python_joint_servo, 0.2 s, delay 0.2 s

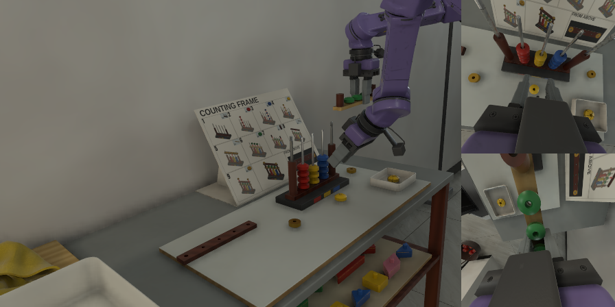R joints 121 37 58 86 -35 -97 -12, 561 -206 239, 0 0 -100, 99 -15 0, 27. L joints 138 0 31 120 44 38 -60, 517 54 130, 64 -9 -76, -14 -99 0, 36. Torso joints 655. Base. Camera 106 978 466, 62 -73 -29, -78 -62 -8
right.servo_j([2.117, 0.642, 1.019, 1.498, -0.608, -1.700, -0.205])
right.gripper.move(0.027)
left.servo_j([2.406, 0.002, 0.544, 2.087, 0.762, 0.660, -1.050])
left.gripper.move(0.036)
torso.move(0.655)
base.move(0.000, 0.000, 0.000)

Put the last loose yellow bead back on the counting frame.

right.servo_j([2.119, 0.644, 1.019, 1.500, -0.609, -1.699, -0.204])
right.gripper.move(0.000)
left.servo_j([2.268, -0.017, 0.530, 2.157, 0.477, 0.833, -0.878])
